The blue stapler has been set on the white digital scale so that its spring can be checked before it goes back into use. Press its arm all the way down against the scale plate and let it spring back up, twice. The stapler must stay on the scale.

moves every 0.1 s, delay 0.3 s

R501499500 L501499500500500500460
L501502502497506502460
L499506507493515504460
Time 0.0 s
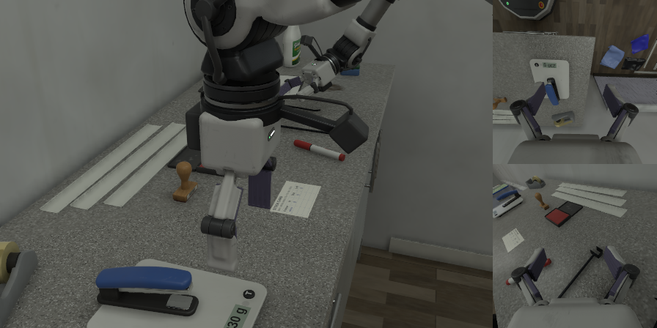C528 R522609554424540448453521586096e605521570 L498570348500600500468500405096e564490313

L498511512488525506460
L497514517484533507460
L497515519483538507461
L497515519483540505500
L496515519484540504500
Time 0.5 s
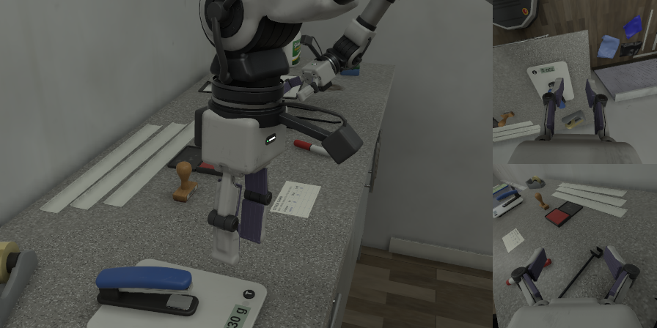C528 R522609554424540449453521586096e605521570 L496573351493599488445486417030e562486320

L496515519485540503500
L496514519485540502500
L496514519484541501500
L495515519484541500500
R501499499 L495515520484541499500
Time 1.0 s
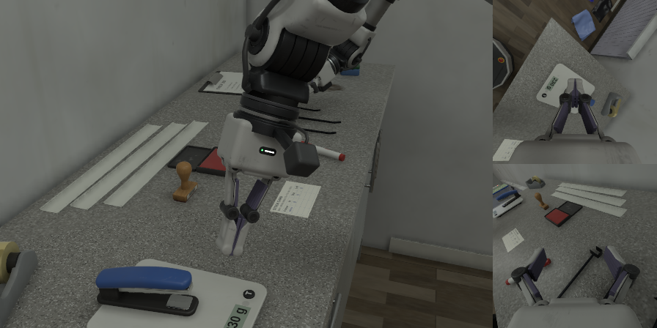C528 R522609554424540448453521586096e605521570 L494582362471591471409465481000e556477343

L495515519484541498500
L496515519484541498500
L496516519484541499500
L495516519484540500500
L495516519486539500500
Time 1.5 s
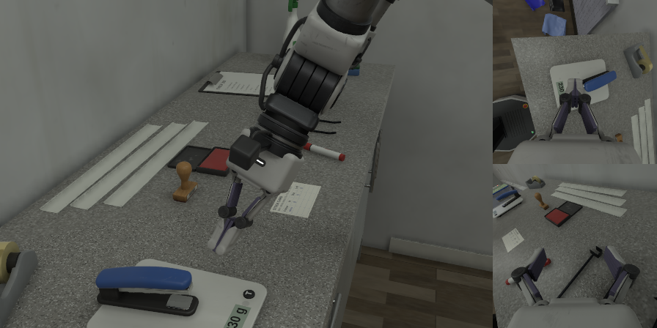C528 R522609554424540448453521586096e605521570 L490591374450583475426475563000e549477365

L496514518488535501500
L498512515491529502500
L499509512493522502500
L500505507496514501500
L500501503
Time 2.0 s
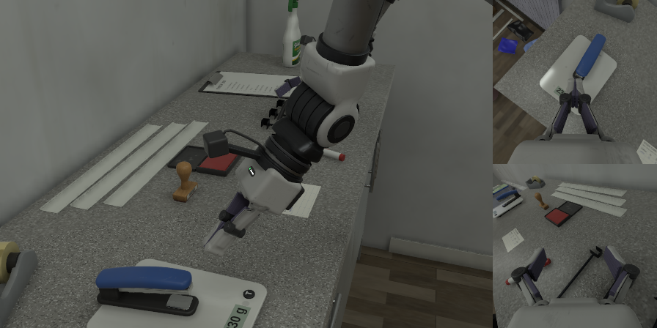C528 R522609554424540448453521586096e605521570 L488598383439579489475495597000e543481370

hold
hold
hold
hold
hold
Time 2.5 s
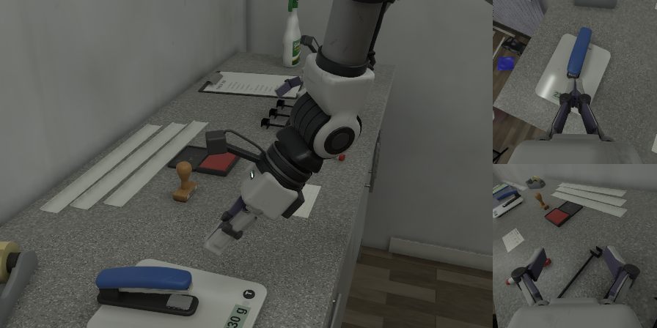C528 R522609554424540448453521586096e605521570 L488600386437578495492500600000e540483371

L501499497
hold
hold
hold
L498500499
L485502499
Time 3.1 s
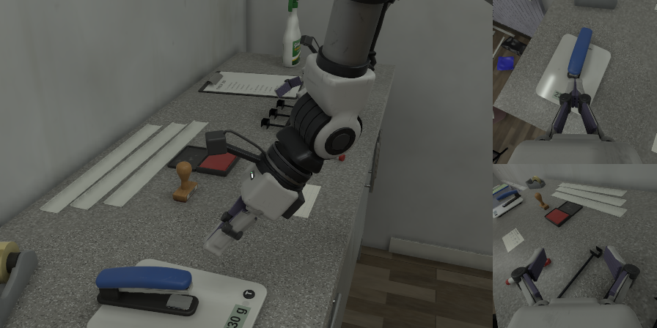C528 R522609554424540448453521586096e605521570 L488600385437578495492500600000e540483370

L471506498
L466513498
L471519498
L484519498
L497518498
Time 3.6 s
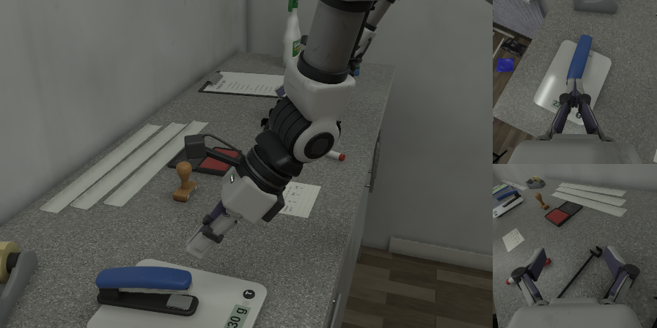C528 R522609554424540448453521586096e605521570 L478603385438578495492500600000e535488369

L504515499
L504514499
L502512499
L500509499
hold
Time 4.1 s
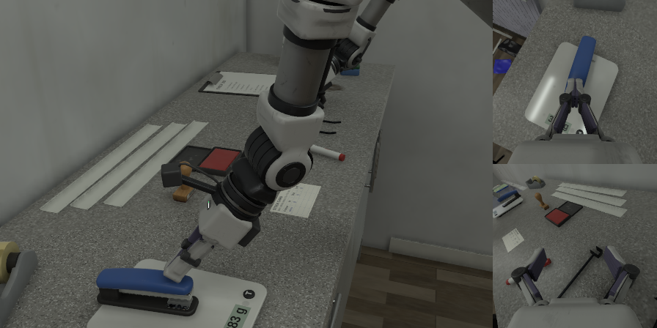C528 R522609554424540448453521586096e605521570 L474611385437578495492500600000e530494370

hold
L499500499
L499492499
L498483499
L499480499
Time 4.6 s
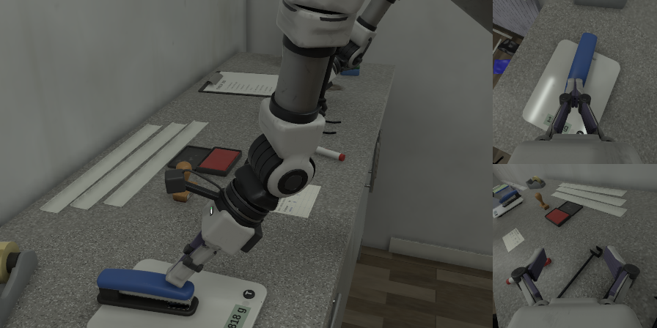C528 R522609554424540448453521586096e605521570 L474613385437577495492500600000e528497371

L500485499
hold
L501505499
L502515498
L502518498
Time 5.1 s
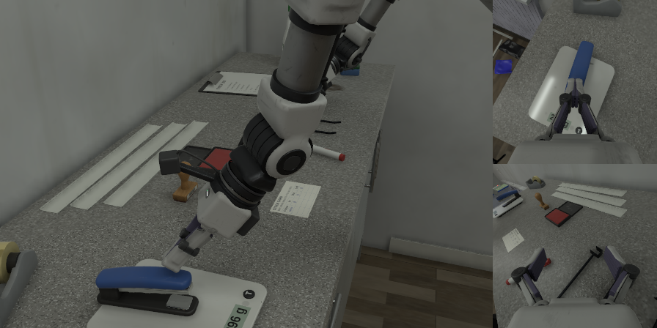C528 R522609554424540448453521586096e605521570 L473606385437578495492500600000e532491369

L503515498
L502512499
L501509499
L500507499
hold
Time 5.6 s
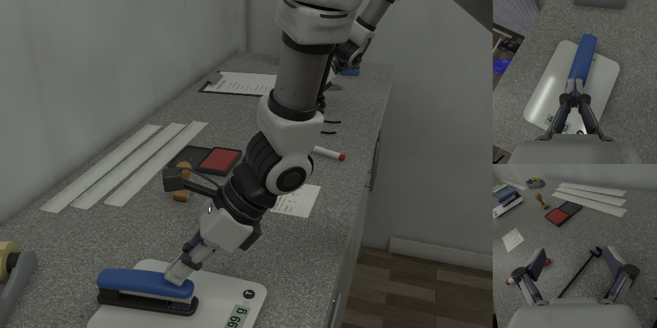C528 R522609554424540448453521586096e605521570 L474613385437578495492500600000e529496370

hold
hold
L500500499
L500491499
L498480499
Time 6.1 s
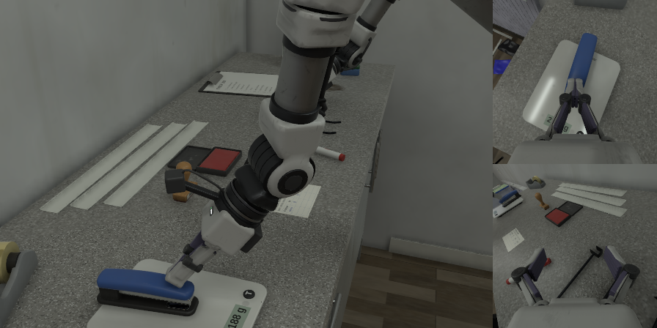C528 R522609554424540448453521586096e604521570 L474613385436577495492500600000e528497371

L500471499500500500540
L506467499500500500540
L512466500500500500540
L519467500500500501540
L525467501500500500540
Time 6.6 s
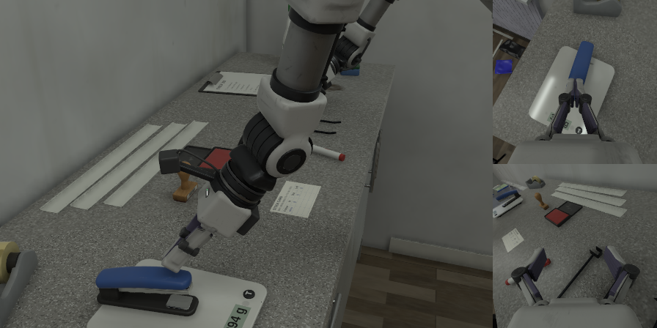C528 R521609554424540448453521586096e605521570 L474604385437578495492500600008e533491369

L530468501500500500540
L532472501500500500520
L528479501
L522485501
L512493500
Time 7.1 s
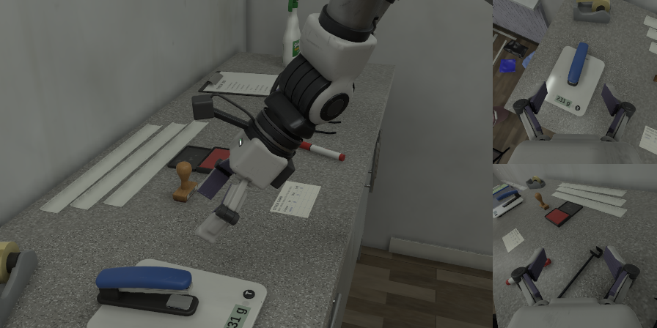C528 R522609554424540448453521586096e605521570 L487586386437577495492500600096e552474367

L504498499
hold
hold
hold
hold
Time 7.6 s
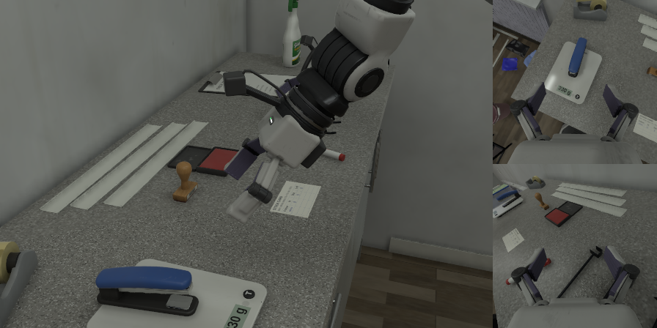C528 R522609554424540448453521586096e605521570 L493582386437577495492500600096e559470369

hold
hold
hold
hold
hold
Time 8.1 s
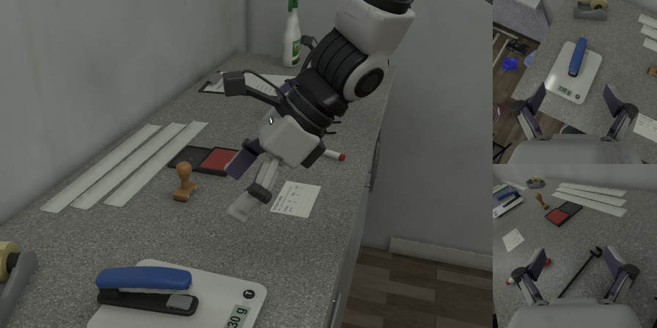C528 R522609554424540448453521586096e605521570 L493582386437577495492500600096e559470369

hold
hold
hold
hold
hold
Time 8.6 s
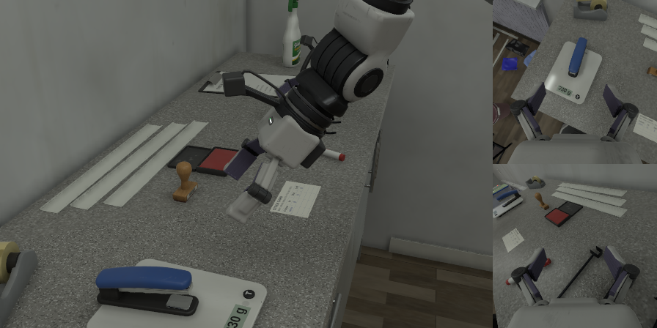C528 R522609554424540448453521586096e605521570 L493582386437578495492500600096e559470369

done
